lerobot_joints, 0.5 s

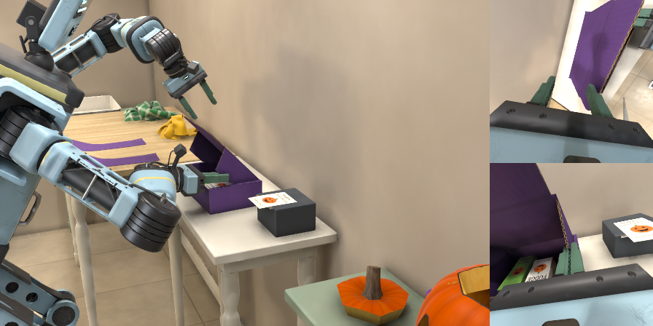R joints 85 43 -85 127 -27 -82 89, 555 -147 97, 99 3 -12, 3 -100 0, 2. L joints 151 13 -101 97 88 -80 -4, 554 6 258, 51 1 -86, -86 -4 -51, 60. Torso joints 345. Base. Camera 88 -1473 584, 35 88 -30, 93 -38 -2
{"right_j1.pos": 84.7, "right_j2.pos": 42.6, "right_j3.pos": -85.4, "right_j4.pos": 127.2, "right_j5.pos": -26.6, "right_j6.pos": -81.7, "right_j7.pos": 89.1, "right_grip.pos": 2, "left_j1.pos": 151.0, "left_j2.pos": 13.5, "left_j3.pos": -100.6, "left_j4.pos": 96.7, "left_j5.pos": 87.9, "left_j6.pos": -79.8, "left_j7.pos": -4.1, "left_grip.pos": 54, "t1.pos": 345.1, "forward.pos": 0.0, "left.pos": 0.0, "turn_left.pos": 0.0}

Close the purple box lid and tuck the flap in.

{"right_j1.pos": 84.8, "right_j2.pos": 42.6, "right_j3.pos": -85.3, "right_j4.pos": 127.2, "right_j5.pos": -26.1, "right_j6.pos": -81.9, "right_j7.pos": 89.0, "right_grip.pos": 0, "left_j1.pos": 151.3, "left_j2.pos": 12.4, "left_j3.pos": -101.0, "left_j4.pos": 95.6, "left_j5.pos": 88.3, "left_j6.pos": -79.8, "left_j7.pos": -5.6, "left_grip.pos": 54, "t1.pos": 344.7, "forward.pos": -0.1, "left.pos": 0.0, "turn_left.pos": 0.0}
